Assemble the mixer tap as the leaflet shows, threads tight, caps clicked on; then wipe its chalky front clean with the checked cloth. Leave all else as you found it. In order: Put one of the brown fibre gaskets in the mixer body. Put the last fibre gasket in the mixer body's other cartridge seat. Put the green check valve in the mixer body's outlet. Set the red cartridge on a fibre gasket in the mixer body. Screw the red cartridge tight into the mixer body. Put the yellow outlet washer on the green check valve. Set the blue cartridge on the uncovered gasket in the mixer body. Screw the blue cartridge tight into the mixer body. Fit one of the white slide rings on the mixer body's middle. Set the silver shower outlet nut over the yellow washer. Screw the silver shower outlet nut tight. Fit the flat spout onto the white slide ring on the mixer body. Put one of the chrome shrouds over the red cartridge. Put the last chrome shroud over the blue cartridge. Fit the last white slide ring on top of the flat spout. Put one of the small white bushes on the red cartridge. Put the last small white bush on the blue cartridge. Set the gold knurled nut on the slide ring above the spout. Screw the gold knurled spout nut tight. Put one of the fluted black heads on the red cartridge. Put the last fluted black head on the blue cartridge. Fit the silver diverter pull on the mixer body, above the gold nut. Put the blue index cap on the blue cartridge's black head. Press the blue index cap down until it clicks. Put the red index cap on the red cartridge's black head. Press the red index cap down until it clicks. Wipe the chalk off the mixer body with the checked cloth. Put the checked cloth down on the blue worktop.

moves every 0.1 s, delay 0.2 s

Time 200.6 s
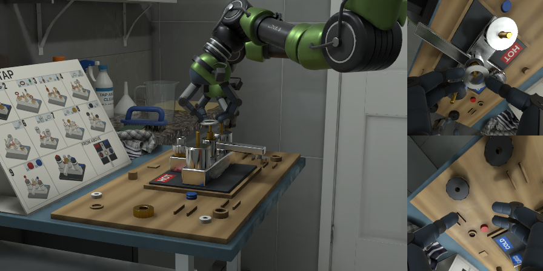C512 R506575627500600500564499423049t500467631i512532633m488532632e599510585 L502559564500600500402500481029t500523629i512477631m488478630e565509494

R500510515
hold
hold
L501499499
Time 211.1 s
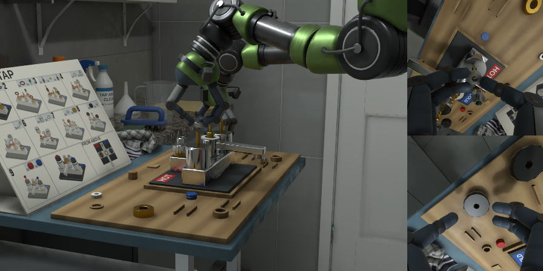C512 R505581636500600500564500423050t500466631i512533632m488533632e595509589 L496556545500600499402500482012t500515629i512484631m488488631e570511484

L501499500
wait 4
L500500499
hold
hold
L501500499
hold
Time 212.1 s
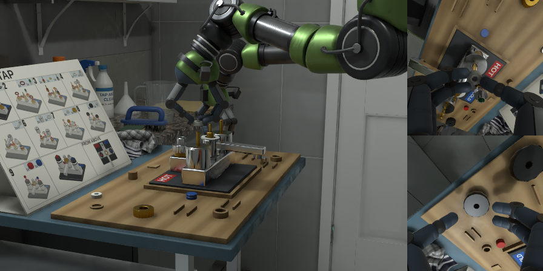C512 R505581636500600500564500423050t500466631i512533632m488533632e595509589 L495555546500600500401500486012t500515629i512484631m488488631e570511485

hold
L501504500
L501508501499500500500
L501510501
L501508501
L501507500
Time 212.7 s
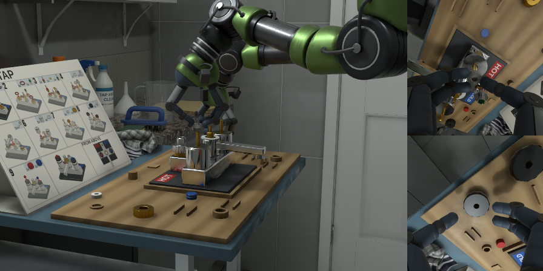C512 R505581636500600500564500423050t500466631i512533632m488533632e595509589 L495557546501600500401501486012t500515629i512484631m488488631e570511485

L501506500
hold
L501502499
hold
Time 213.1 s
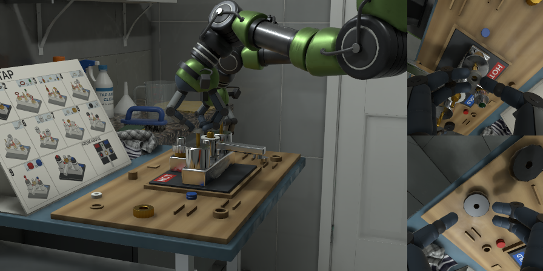C512 R505581636500600500564500423050t500466631i512533632m488533632e595509589 L496560547501600499401500486012t500515629i512484631m488488631e570511485

Lt500497499i500506496
hold
hold
L500507499
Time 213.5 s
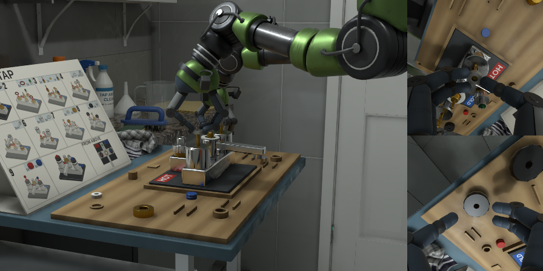C512 R505581636500600500564500423050t500466631i512533632m488533632e595509589 L496560547501600499401500486012t500516629i512484631m488488630e570511485

L500515499
L501519499
L501518499t500497499i500504498m500502499
L501512500500501500500t500499500i500501500m500501500
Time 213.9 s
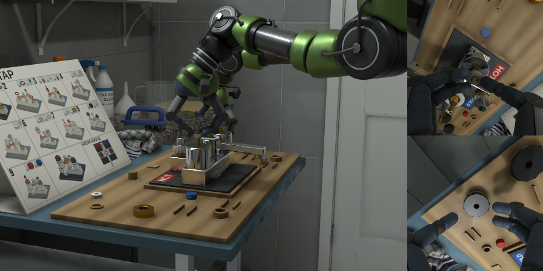C512 R505581636500600500564500423050t500466631i512533632m488533632e595509589 L495563547501600499401501486013t500516630i512484631m488488630e570511485

Lt500501500i500499500m500499500
Lt500502500i500498500m500498500
L501499499t500504500i500497500m500496500
L501491499t500505500i500496500m500495500
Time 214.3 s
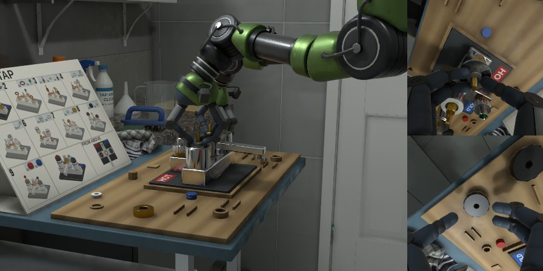C512 R505581636500600500564500423050t500466631i512533632m488533632e595509589 L495566547501600499401500487014t500517630i512483631m488487631e570511485

L498482498m500494500
L486474495t500504500m500494500
L473473491t500502500
L459486486i500499499
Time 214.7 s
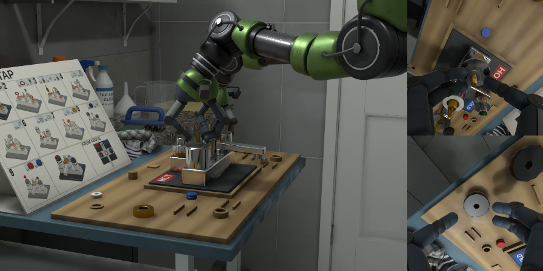C512 R505581636500600500564500423050t500466631i512533632m488533632e595509589 L495563546501600499401501487023t500521630i512479631m488482630e570511485

L449504483501500500500
L445520482
L444529482
L444532482
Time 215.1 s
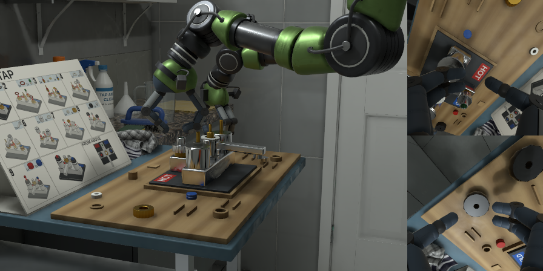C512 R505581636500600500564500423050t500466631i512533632m488533632e595509589 L482560543501600499401501487027t500523630i512479630m488479631e565510488

L445534481500499501500
L446534481
L447533482
L452530484
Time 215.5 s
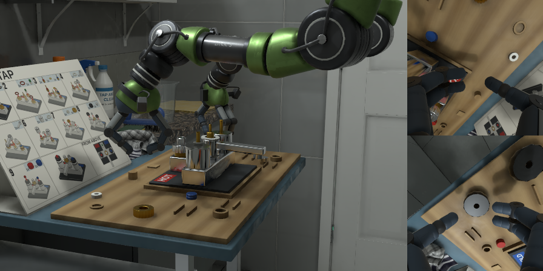C512 R505581636500600500564500423050t500466631i512533632m488533632e595509589 L464571537502600500401502487027t500523630i512478630m488479631e554508492

L458526486
L468520489
L478514492
L488507495
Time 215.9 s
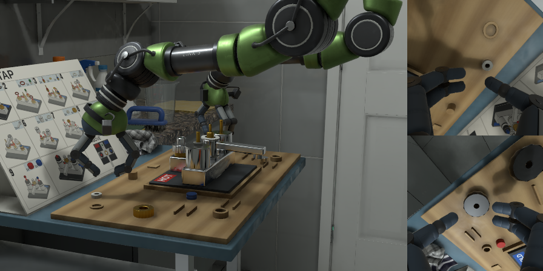C512 R505581636500600500564500423050t500466631i512533632m488533632e595509589 L448581532502600499401501486027t500523630i512478630m488479631e541503496

hold
hold
L501500499500499501500
hold
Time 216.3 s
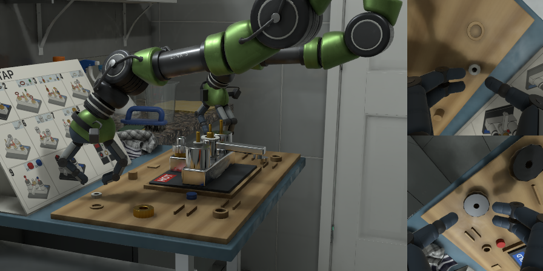C512 R505581636500600500564500423050t500466631i512533632m488533632e595509589 L444583531501600500401501486027t500523630i512478630m488479631e535500497

hold
hold
hold
L502506498
L502512497
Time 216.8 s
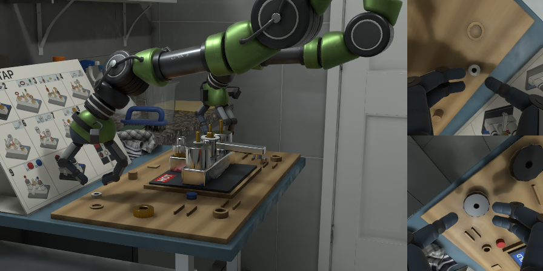C512 R505581636500600500564500423050t500466631i512533632m488533632e595509589 L444584530500600500401500486027t500523630i512478630m488479631e535500497

L502517497
L502517498501500501500
L502514499
L502509499t500495500i500504500m500504500
